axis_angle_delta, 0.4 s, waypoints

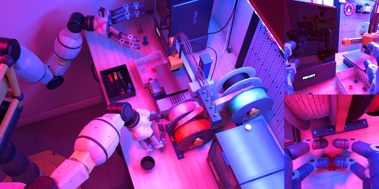R 814 188 31, 47 17 -87, 34 -94 0, 10, tips 29 -20 210, 29 16 210, -29 18 211, -29 -18 211. L 610 686 248, 99 10 3, 10 -100 0, 202, tips 29 117 235, 29 -117 235, -29 -117 235, -29 117 235. Camera 933 -525 1622, -13 50 -86, 98 22 -3

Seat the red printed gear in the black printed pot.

right position: 0.0 0.0 0.2; gripper: 0.6; thumb: 0.0 0.0 -0.2; index: 0.0 -0.4 -0.3; middle: 0.0 -0.7 -0.4; ring: 0.0 0.7 -0.4
left position: 0.0 0.0 0.0; index: 0.0 0.0 0.0; middle: 0.0 0.0 0.0; ring: 0.0 0.0 0.0
